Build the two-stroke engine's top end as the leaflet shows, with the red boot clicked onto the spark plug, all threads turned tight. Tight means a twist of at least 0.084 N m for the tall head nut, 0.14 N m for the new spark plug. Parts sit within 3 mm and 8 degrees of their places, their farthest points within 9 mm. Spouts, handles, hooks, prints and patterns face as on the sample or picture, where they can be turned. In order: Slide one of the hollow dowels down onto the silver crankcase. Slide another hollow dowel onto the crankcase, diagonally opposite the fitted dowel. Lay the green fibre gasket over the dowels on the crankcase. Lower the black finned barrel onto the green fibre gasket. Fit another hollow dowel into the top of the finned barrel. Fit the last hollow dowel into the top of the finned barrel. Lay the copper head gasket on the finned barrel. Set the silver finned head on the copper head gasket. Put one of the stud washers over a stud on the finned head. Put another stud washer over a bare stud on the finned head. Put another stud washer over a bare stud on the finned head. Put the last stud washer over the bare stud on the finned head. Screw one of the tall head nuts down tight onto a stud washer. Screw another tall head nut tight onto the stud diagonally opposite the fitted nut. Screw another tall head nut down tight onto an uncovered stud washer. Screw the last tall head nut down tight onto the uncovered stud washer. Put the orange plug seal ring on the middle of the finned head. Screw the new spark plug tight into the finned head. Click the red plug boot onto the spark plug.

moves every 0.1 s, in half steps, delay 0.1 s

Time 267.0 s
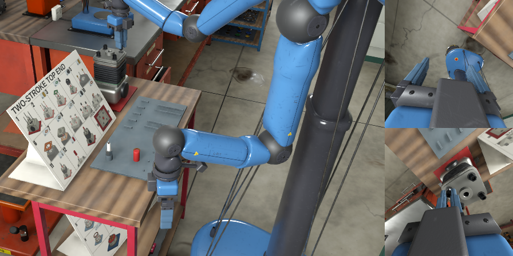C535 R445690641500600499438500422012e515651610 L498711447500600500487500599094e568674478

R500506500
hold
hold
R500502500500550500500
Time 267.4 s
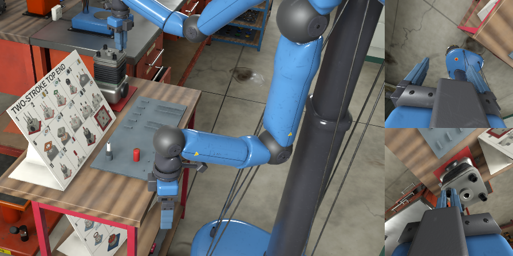C535 R445691641500600499438500422012e515651610 L498711447500600500487500599094e568674478

R500502500500598500500
R500502500500616500500
R500502500500620500500
R500502500500620500500
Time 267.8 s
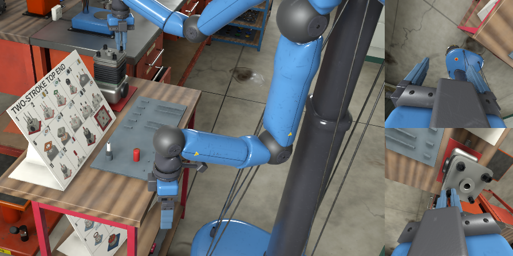C535 R445691641500600500402500480012e515651610 L498711447500600500487500599094e568674478

R500502500500618500500
R500502500500618498500
R500502500500618498500
R500502500500618500500
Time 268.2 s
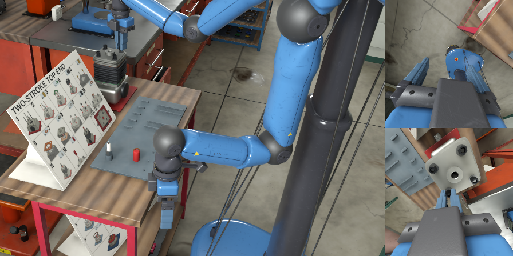C535 R445691641500600500423500564012e516651609 L498711447500600500487500599094e568674478

R500502500500618500500
R500502500500618500500
R500502500500618500500
R500502500498618500500
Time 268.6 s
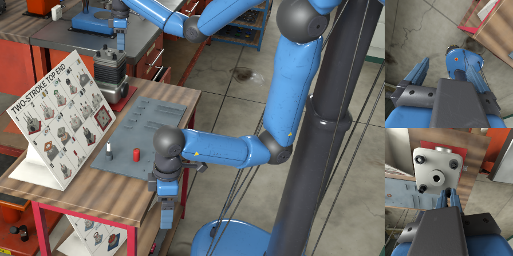C535 R445691641500600500503500600012e516651609 L498711447500600500487500599094e568674478

R500502500498618500500
R500502500500618500500
R500502500500618498500
R500502500498618498500
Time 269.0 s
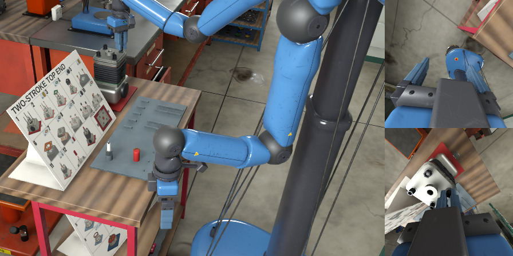C535 R445691641500600500580500561012e516651609 L498711447500600500487500599094e568674478

R500502500500618500500
R500502500500618500500
R500502500500618500500
R500502500500618500500
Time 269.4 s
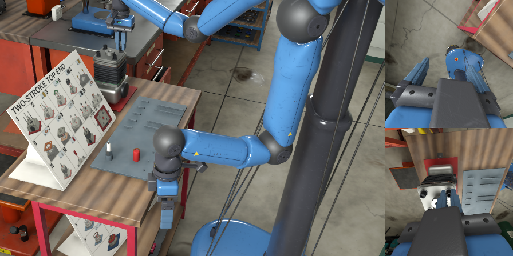C535 R445691641500600500597500476012e516651609 L498711447500600500487500599094e568674478

R500502500500618500500
R500502500500618500500
R500502500500618500500
R500502500498618500500
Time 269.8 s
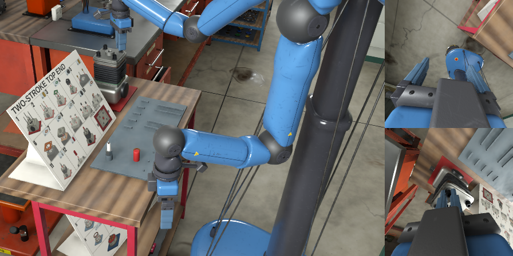C535 R445691641500600500541500409012e516651609 L498711447500600500487500599094e568674478

R500502500498610498510
R500502500500568498507
R500502500500524500500
hold
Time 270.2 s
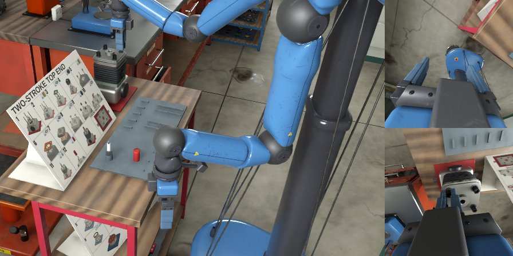C535 R445691641500600500479500402020e515651610 L498711447500600500487500599094e568674478

R500498502500492500500
R500498500500450500500
R502498500500408500500
R500500500500390500500
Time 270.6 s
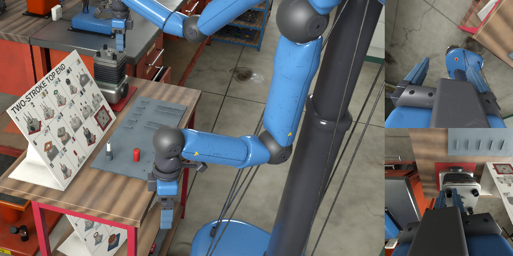C535 R445691641500600499504499400019e515651610 L498711447500600500487500599094e568674478

R500500500500386502500
R500500500500384502500
R500500500500386500500
R500498500500386500500
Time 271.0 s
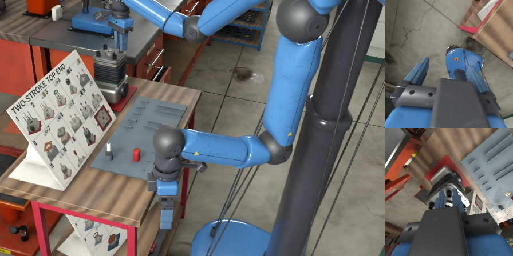C535 R445691641500600500579500438019e516651609 L498711447500600500487500599094e568674478

R500498500500384500500
R502500500500384500500
R500500500500386500500
R500500500500386502500
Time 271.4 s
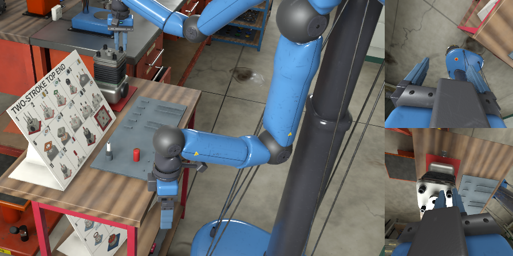C535 R445691641500600500598500521019e515651610 L498711447500600500487500599094e568674478

R500498500500384502500
R502500500500384500500
R500500500500386500500
R500500500500386500500
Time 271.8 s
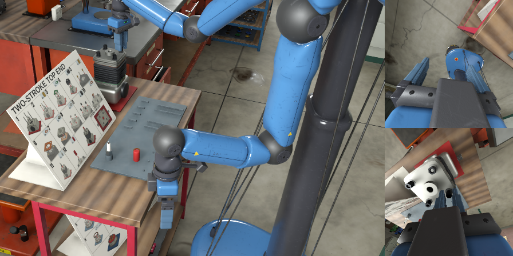C535 R445691641500600499547501588019e516651609 L498711447500600500487500599094e568674478

R500498500500386500500
R500498500500386500500
R500500500500384500500
R502500500500384502500
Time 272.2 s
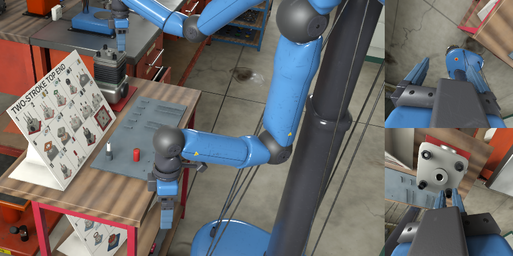C535 R444691641500600499463501593019e515651610 L498711447500600500487500599094e568674478

R502498500500386502500
R500500500500386500500
R500500500500384500500
R500500500500384502500
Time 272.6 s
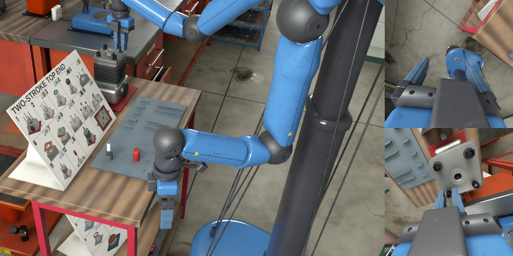C535 R445691641500600499405500531019e515651610 L498711447500600500487500599094e568674478

R500500500500394502481
R500498500500434500500
hold
hold
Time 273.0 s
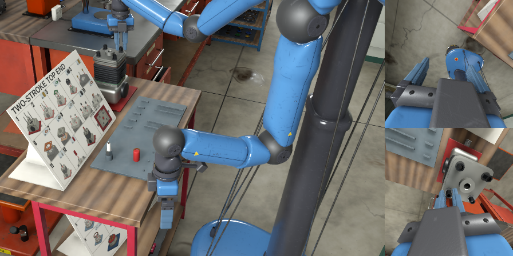C535 R445691641500600499405500470019e515651610 L498711447500600500487500599094e568674478

R500500500500500500500
hold
hold
hold
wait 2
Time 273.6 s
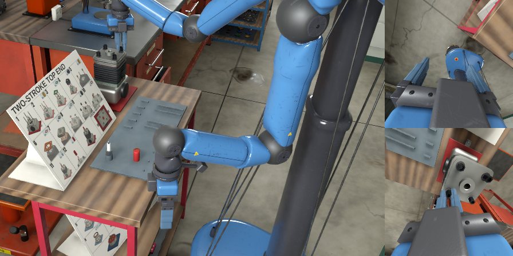C535 R445691641500600499405500470012e515651610 L498711447500600500487500599094e568674478

hold
hold
R500500500500548500500
R500500500500596500500
R500500500500612500500
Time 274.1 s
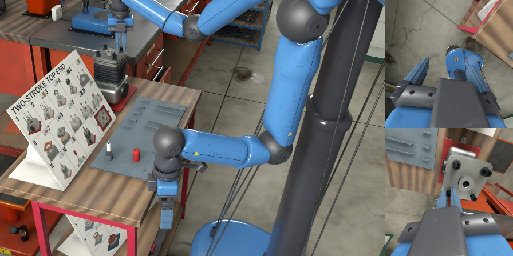C535 R445691641500600499400500494012e515651610 L498711447500600500487500599094e568674478

R500500498500614500500
R500500498500616500500
R500500500500616498500
R500500500500614498500
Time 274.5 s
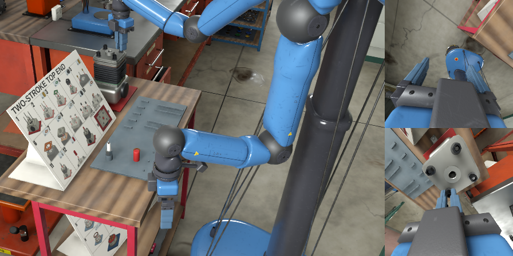C535 R445691641500600499431500573012e516651609 L498711447500600500487500599094e568674478

R498500500500614500500
R498500500500616500500
R498500500500616500500
R498500500500614500500
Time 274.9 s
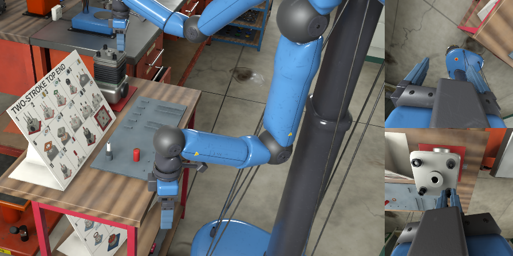C535 R445691641500600500512500599012e516651609 L498711447500600500487500599094e568674478

R498500500500614500500
R498500500500614500500
R498500500500614500500
R498500502500616500500
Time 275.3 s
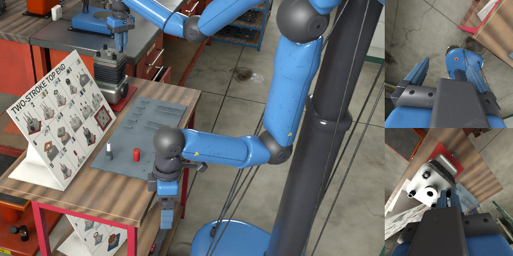C535 R445691641500600500583500556012e516651609 L498711447500600500487500599094e568674478

R500500502500616500500
R500500502500614500500
R500500502498614500500
R500500502498616500500
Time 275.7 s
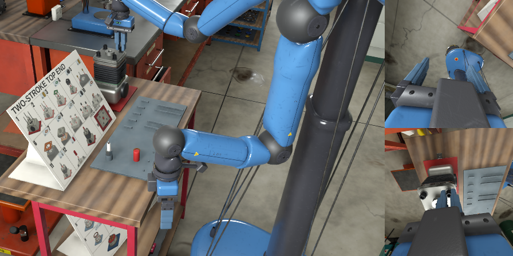C535 R445691641500600500596500472012e516651609 L498711447500600500487500599094e568674478

R500500502500616498500
R500500502500614498500
R500500500500614500500
R500500500500616500500
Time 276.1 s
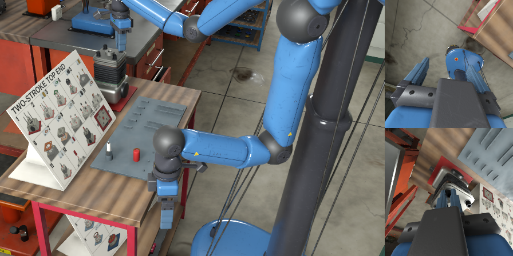C535 R444691641500600499540499408012e516651610 L498711447500600500487500599094e568674478

R500500500500608498510
R502500500500566500507
R502500500500522500500
hold
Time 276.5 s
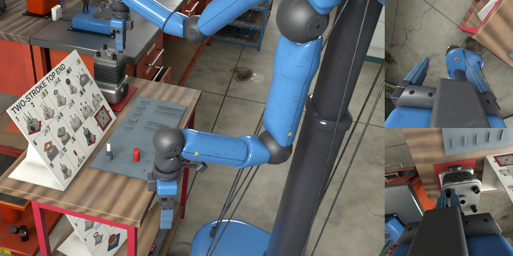C535 R445691641499600500479499402014e516651609 L498711447500600500487500599094e568674478

R500498500500492500500
R500498500500452500500
R500500500500408500500
R500500500500388500500
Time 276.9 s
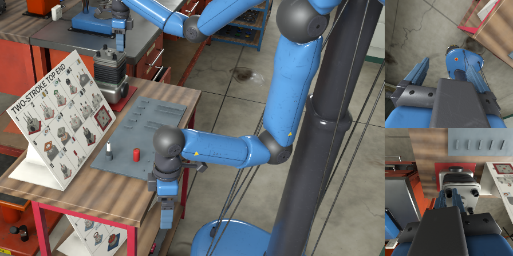C535 R445691641500600499504499400019e516651610 L498711447500600500487500599094e568674478

R500500500500386502500
R500498500500386502500
R502498500500384500500
R500498500500384500500
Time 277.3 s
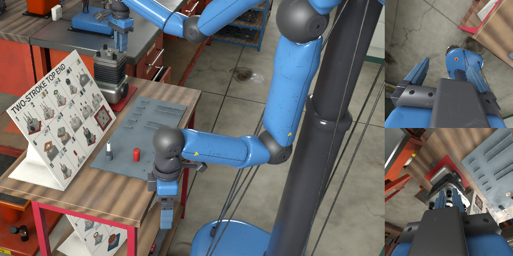C535 R445691641500600500579500438019e516651609 L498711447500600500487500599094e568674478

R500500500500386500500
R500500500500386500500
R500500500500386500500
R500500500500386502500
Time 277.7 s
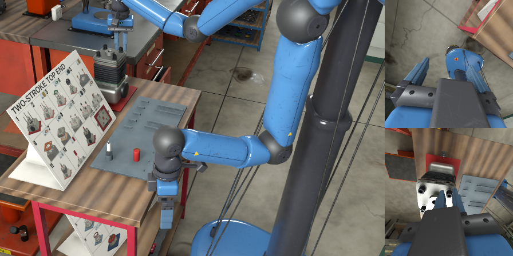C535 R445691641500600500598500521019e516651609 L498711447500600500487500599094e568674478

R500500500500386502500
R502500500500384500500
R502498500500384500500
R500498500500386500500
